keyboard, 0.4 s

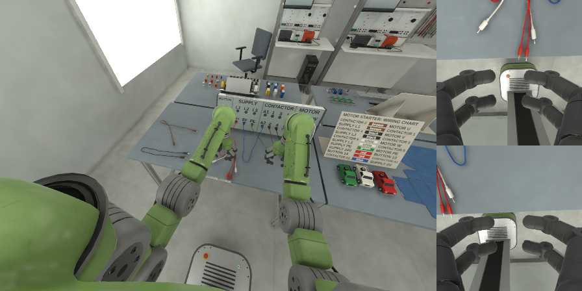R 286 603 393, 0 100 0, 96 0 -26, 33, tips 18 -25 131, 18 24 131, -18 25 130, -18 -24 130. L 20 598 430, 0 100 0, 95 0 -30, 33, tips 19 25 131, 18 -24 131, -18 -25 130, -18 25 131. Base. Head 14 50. Camera 1656, 0 77 64, 100 0 0

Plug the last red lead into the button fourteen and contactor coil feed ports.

R> a18 f39 w6 z11 thumb 0 -6 0 index 0 7 0 middle 0 6 0 ring 0 -6 0 L> d13 f43 s2 z13 thumb 0 9 0 index 0 -8 1 middle 0 -8 0 ring 0 8 1
